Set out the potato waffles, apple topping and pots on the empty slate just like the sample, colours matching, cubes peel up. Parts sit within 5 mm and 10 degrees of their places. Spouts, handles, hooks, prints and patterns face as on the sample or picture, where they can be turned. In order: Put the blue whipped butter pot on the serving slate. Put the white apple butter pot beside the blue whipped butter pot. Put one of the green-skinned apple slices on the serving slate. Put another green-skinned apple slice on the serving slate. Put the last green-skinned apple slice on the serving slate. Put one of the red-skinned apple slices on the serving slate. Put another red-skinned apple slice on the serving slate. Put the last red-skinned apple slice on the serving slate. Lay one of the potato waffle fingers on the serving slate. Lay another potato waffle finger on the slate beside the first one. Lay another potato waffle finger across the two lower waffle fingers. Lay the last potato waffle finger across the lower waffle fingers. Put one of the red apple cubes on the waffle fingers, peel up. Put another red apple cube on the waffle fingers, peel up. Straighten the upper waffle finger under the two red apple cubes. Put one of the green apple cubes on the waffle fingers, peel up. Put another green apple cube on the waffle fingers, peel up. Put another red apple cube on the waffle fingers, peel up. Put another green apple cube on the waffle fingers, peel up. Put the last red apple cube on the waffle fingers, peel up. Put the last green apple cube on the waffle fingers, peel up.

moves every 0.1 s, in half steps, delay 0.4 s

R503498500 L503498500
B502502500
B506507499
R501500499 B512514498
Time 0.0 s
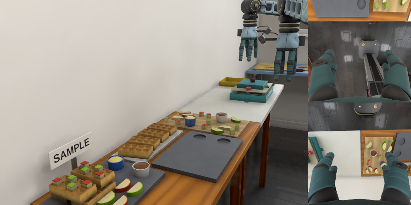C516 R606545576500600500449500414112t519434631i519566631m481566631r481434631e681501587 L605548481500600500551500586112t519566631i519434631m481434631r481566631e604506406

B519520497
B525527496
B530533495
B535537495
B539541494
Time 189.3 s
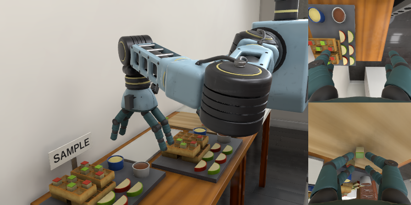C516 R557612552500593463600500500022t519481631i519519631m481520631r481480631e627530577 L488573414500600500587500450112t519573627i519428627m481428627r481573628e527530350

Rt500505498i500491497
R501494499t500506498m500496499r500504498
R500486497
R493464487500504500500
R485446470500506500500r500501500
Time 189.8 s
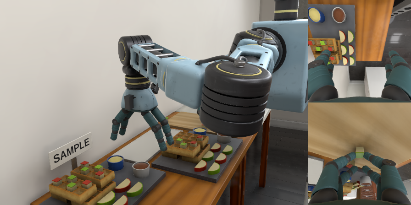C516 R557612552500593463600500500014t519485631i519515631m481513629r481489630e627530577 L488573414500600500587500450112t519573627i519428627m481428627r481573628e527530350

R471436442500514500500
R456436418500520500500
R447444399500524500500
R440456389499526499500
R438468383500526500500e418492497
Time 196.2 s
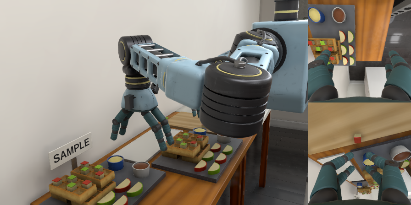C516 R546602539471592475567500426026t519479631i519521631m481521631r481479631e631527577 L488573414500600500587500450112t519573627i519428627m481428627r481573628e527530350

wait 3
R501498499
hold
hold
R501508499500498500500
R500518500
R500528500500498500500
R500532500500498500500
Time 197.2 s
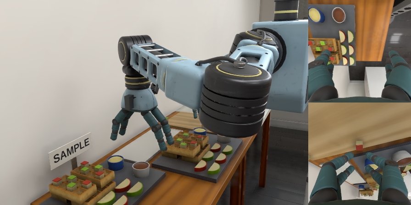C516 R547605542471593475565500424026t519479631i519521631m481521631r481479631e632528577 L488573414500600500587500450112t519573627i519428627m481428627r481573628e527530350

R501526499
R501520499
R503512500
hold
hold
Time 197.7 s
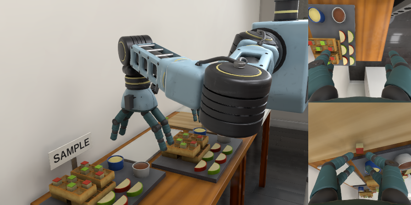C516 R547609542472593475566500425026t519479631i519521631m481521631r481479631e630529577 L488573414500600500587500450112t519573627i519428627m481428627r481573628e527530350

hold
Rt500505500i500496500m500495500r500504500
hold
Rt500505500i500496500r500504500
Rt500504500i500496500m500496500r500504500
Rt500502499i500497499m500497499r500503499
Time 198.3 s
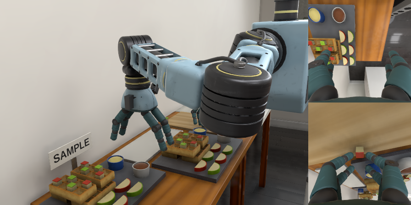C516 R547612541472593475567500425026t519479631i519521631m481521631r481479631e629530577 L488573414500600500587500450112t519573627i519428627m481428627r481573628e527530350

Rt500505498i500492497m500492497r500507497
R501498499
R501492499r500506499
R499484496i500493498
R491466484500496500500t500505499
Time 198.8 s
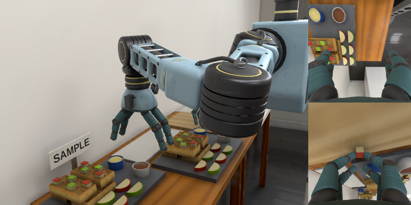C516 R547612541472593475567500425016t519485631i519517631m481515631r481485631e630530577 L488573414500600500587500450112t519573627i519428627m481428627r481573628e527530350

R479448465500492500500m500499500r500501500
R461438438500486500500
R446440413500482500500e415482503
R434448397500480500500e391482498
R430458390500478500500
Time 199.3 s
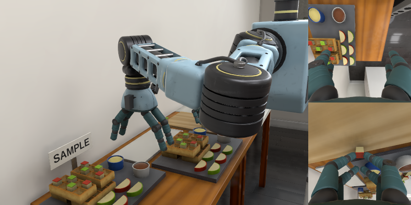C516 R547609541472593475567500426014t519486630i519516630m481509628r481491629e629530577 L488573414500600500587500450112t519573627i519428627m481428627r481573628e527530350

R427468387500476500500
R429474389500476500500
R437484397500478500500
R445492409499482501500
R459502429499486501500
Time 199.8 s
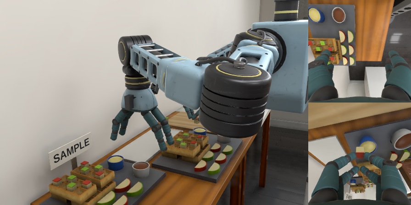C516 R535598523476593472576500435014t519486631i519516630m481508628r481492629e612526577 L488573414500600500587500450112t519573627i519428627m481428627r481573628e527530350

R471508451499490501500
R485508473
R493506487
R500504497500498503500
hold
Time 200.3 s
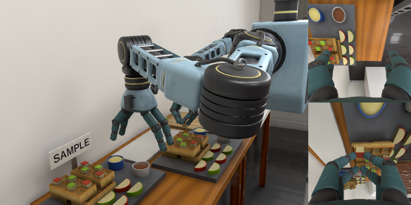C516 R522595502481593469585500447014t519486631i519516630m481508628r481492629e588527569 L488573414500600500587500450112t519573627i519428627m481428627r481573628e527531350

R503500500
Re500496500
hold
hold
hold
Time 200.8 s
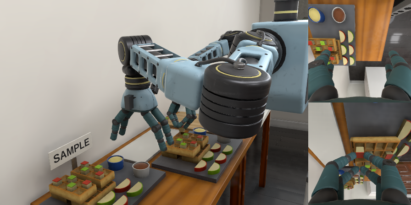C516 R519596498481593468587500450014t519486631i519516630m481508628r481492629e585528566 L488573414500600500587500450112t519573627i519428627m481428627r481573628e527531350

hold
hold
R504500502
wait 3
R503504503
R503510503
R503516503499502499500
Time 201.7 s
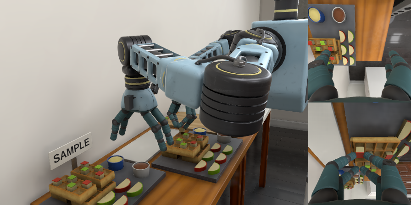C516 R519596498481593468587500450014t519486631i519516630m481508628r481492629e585528566 L488573414500600500587500450112t519573627i519428627m481428627r481573628e528530350

R504518502
R503516500
R503512500
hold
R503502500
hold
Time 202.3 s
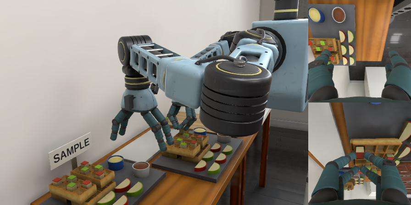C516 R519599498482593468586499449014t519486631i519516630m481508628r481492629e585529566 L488573414500600500587500450112t519573627i519428627m481428627r481573628e528530350

hold
Rt500502499i500496499
Rt500499500i500499500
Rt500498500i500502500m500502500r500498500
Rt500496500i500504500m500505500r500495500
Ri500504500
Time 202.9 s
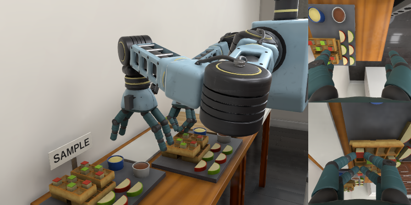C516 R519600498482593468586499449014t519486631i519516631m481508628r481492629e585530566 L488573414500600500587500450112t519573627i519428627m481428627r481573628e528530350

Rt500497500m500505501r500494501
Ri500501500m500505502r500494501
Rm500506502r500494502
R503496500t500499500m500505502
R503492500m500504501r500497501
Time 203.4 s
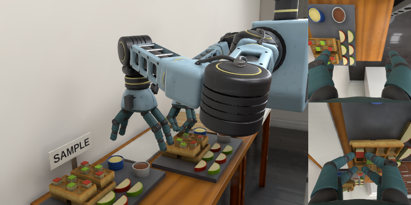C516 R519600498482593468586499449022t519482631i519520631m481512628r481488629e585530566 L488573414500600500587500450112t519573627i519428627m481428627r481573628e528530350

R501476507
R499456517500504500500
R496442539500514500500
R492440568500526500500r500499500
R487452594499534501500
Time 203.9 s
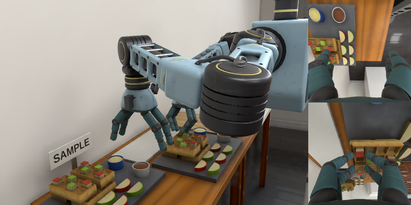C516 R519600498482593468586499449024t519480631i519520631m481519631r481481631e585530566 L488573414500600500587500450112t519573627i519428627m481428627r481573628e528530350

R483470611499538501500
R482488618501542501500e546488523
R482504621501544501500e538492517
R480514620500544500500
R480520620500544500500
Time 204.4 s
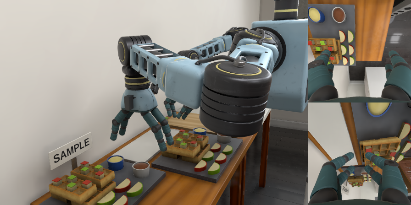C516 R517589511477593470577499437024t519480631i519520631m481520631r481480631e591525570 L488573414500600500587500450112t519573627i519428627m481428627r481573628e528530350

R480526620500544500500
R482532621501544501500
R482536618501542501500
R483540614503540500500
R484542606503538500500
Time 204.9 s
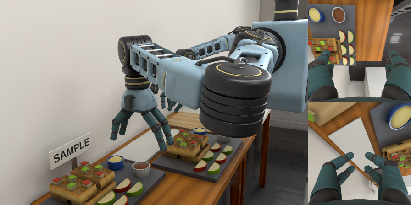C516 R512590537468593479553499415024t519480631i519520631m481520631r481480631e599524574 L488573414500600500587500450112t519573627i519428627m481428627r481573628e528530350

R484540591503534500500
R488536575501528501500
R492532554501520501500
R495524532501514501500
R499516517
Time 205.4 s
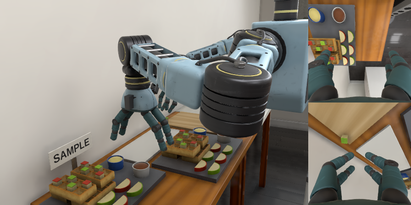C516 R507599562464593490526499403024t519480631i519520631m481520631r481480631e601528574 L488573414500600500587500450112t519573627i519428627m481428627r481573628e528530350

hold
hold
hold
R503508500t500499500i500501500m500502500r500499500
R503518500
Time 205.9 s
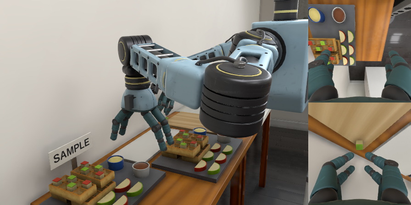C516 R505605571463593495514500401024t519480631i519520631m481520631r481480631e599531573 L488573414500600500587500450112t519573627i519428627m481428627r481573628e528530349

R503528500
R503532500
R501528499
R501520499
hold
R503506500
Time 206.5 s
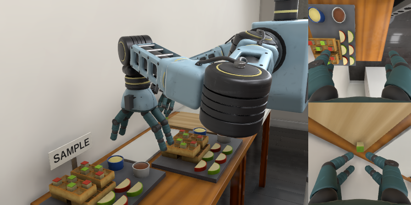C516 R505607571462593495514500401026t519479631i519521631m481521631r481479631e599532573 L488573414500600500587500450112t519573627i519428627m481428627r481573628e528530350

hold
R503500500
hold
hold
Rt500505500i500495500m500496500r500504500
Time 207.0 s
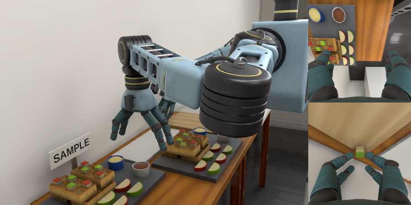C516 R505612571462593495514500401026t519479631i519521631m481522631r481479631e598534572 L488573414500600500587500450112t519573627i519428627m481428627r481573628e528530350

hold
Rt500505500r500504500
Rt500504500i500496500m500496500r500504500
Rm500496500
Rt500502499i500497499m500498499r500502499
Rt500504498i500492497m500494498r500506498
hold
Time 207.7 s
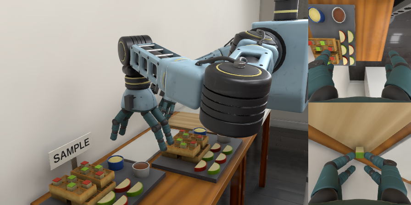C516 R505612571462593495514500401017t519484631i519517631m481518631r481483631e598534572 L488573414500600500587500450112t519573627i519428627m481428627r481573628e528530350

R503496500t500505498i500491497m500495498r500506498
R503490497m500497499
R508478488500498500500
R512462469500490500500
R520452443500482500500e518472511
R528448416500472500500e521466511
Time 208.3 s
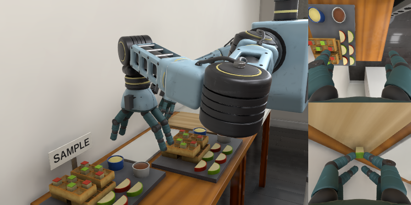C516 R505612571462593495514500401014t519485630i519515631m481511629r481490629e598534572 L488573414500600500587500450112t519573627i519428627m481428627r481573628e528530350

R535454394499466499500
R539460384499462499500
R541468377499460499500
R541472377500458500500
R541476374499458499500
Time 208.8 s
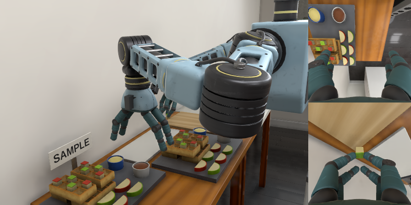C516 R508604563463592492522500402014t519486630i519515631m481509628r481492628e601530574 L488573414500600500587500450112t519573627i519428627m481428627r481573628e528531350

R541480374499456499500
R543484373499456499500
R541486371500456500500
R541488371500458500500e461494487
R541490374499460499500e454496483
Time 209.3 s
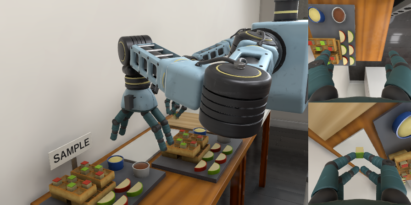C516 R516597537467593482549501413014t519486630i519515631m481509628r481492628e603526575 L488573414500600500587500450112t519573627i519428627m481428627r481573628e527530350

R539496384499462499500e453498481
R535500396499466499500e453504479
R530504415497472500500e460506480
R523506437499478501500e467504482
R517508460499484501500
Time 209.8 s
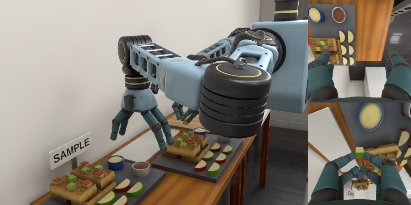C516 R525594510474593473573501432014t519486630i519515631m481509628r481492628e596525572 L488573414500600500587500450112t519573627i519428627m481428627r481573628e527530350

R511506479
R505504490
hold
R503500500
hold
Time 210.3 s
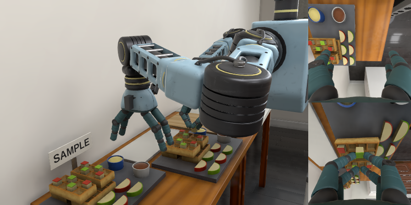C516 R531595492481593468586500448014t519486630i519515631m481509628r481492628e588526568 L488573414500600500587500450112t519573627i519428627m481428627r481573628e527530350

hold
R504506502500502500500
R504512502500504500500
R504518502
R504520502
R504518502500502500500
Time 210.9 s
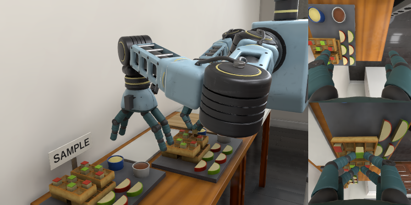C516 R531596491481593468586500450014t519486630i519515631m481509628r481492628e587527568 L488573414500600500587500450112t519573627i519428627m481428627r481573628e527530350

R503514500
hold
hold
hold
hold
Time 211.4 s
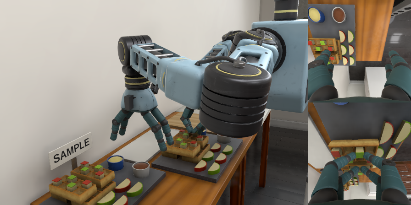C516 R531600491481593468585500448014t519486630i519515631m481509628r481492628e587528568 L488573414500600500587500450112t519573627i519428627m481428627r481573628e527530350

Rt500502500i500496499
Rt500501500i500501500
Rt500498500i500502500m500502500r500498500
Rt500496499i500504499m500504500r500496500
Ri500503499
Rt500498500i500501500m500504501r500495501
Rt500499501i500501501m500505502r500494502
